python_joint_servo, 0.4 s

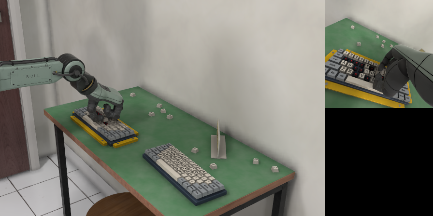R joints -33 -13 99 4 -48 10, 406 258 30, -7 16 -98, 91 41 0, 2, tips 22 41 129, 24 70 131, 8 54 77, -13 51 69. Torso joints 786. Base. Camera 506 -1043 650, 6 91 -41, 100 -7 1
arm.servo_j([-0.572, -0.223, 1.719, 0.066, -0.833, 0.181])
arm.gripper.move(0.002)
arm.move_thumb(0.022, 0.041, 0.129)
arm.move_index(0.024, 0.070, 0.131)
arm.move_middle(0.008, 0.054, 0.077)
arm.move_ring(-0.013, 0.051, 0.069)
torso.move(0.786)
base.move(0.000, 0.000, 0.000)

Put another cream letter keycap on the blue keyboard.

arm.servo_j([-0.574, -0.220, 1.696, 0.066, -0.813, 0.182])
arm.gripper.move(0.000)
arm.move_thumb(0.022, 0.043, 0.128)
arm.move_index(0.024, 0.068, 0.130)
arm.move_middle(0.008, 0.054, 0.076)
arm.move_ring(-0.013, 0.052, 0.068)
